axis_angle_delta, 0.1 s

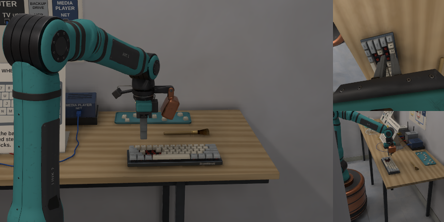R 599 190 839, 0 0 -100, 67 74 0, 13. Base. Camera -563 -982 1486, 69 64 -33, 68 -73 1

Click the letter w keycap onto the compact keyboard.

position: 6.8 5.5 0.8; rotation: -0.03 0.00 1.00 0.9; gripper: 1.9
base: 0.0 0.0 0.0
